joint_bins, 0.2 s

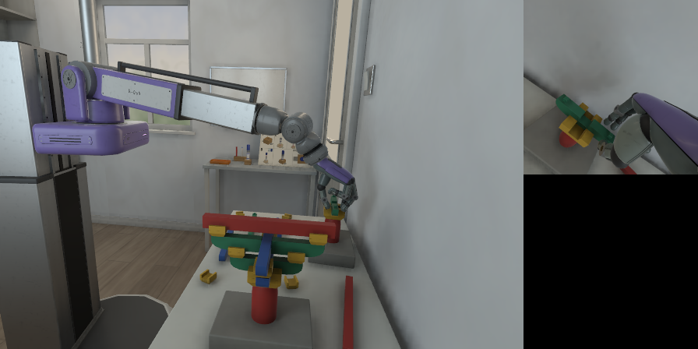R joints 24 81 198 12 -45 -18, 777 -278 906, 2 2 -100, 98 -20 1, 26, tips 15 27 122, 24 68 123, 7 68 123, -9 30 73, -18 32 66. Torso joints 711. Base. Camera 539 -983 1149, 5 97 -23, 100 -5 4

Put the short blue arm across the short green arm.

127 133 114 126 124 129 80 128 127 128 128 129 128 128 130 128 128 128 129 128 128 129 128 128 128 128
